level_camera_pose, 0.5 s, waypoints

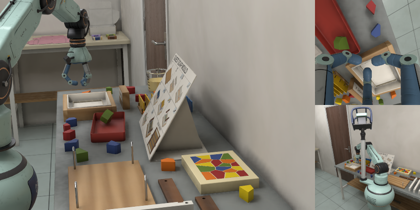R -306 434 1923, 0 100 -2, -66 1 75, 21, tips 0 -21 131, 15 9 130, -15 9 130. Base. Camera 586, -1 26 97, 100 3 0
R424608731500600498434501575021t500500500i500500500m500500500 B500500500

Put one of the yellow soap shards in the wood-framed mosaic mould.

R420616737500600499434501575009t500508502i495498502m506497503
